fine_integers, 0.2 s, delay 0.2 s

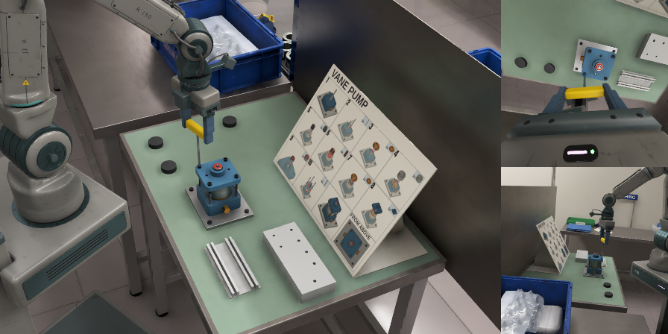R 351 -174 211, -1 -1 -100, -17 -99 1, 69. Base. Camera -439 -954 1047, 60 47 -65, 63 -78 1
35118,-17422,21086,31230,-2598,-125,6881,0,0,0

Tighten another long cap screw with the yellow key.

35060,-17537,21077,27255,-15423,-93,5887,2,-4,-3
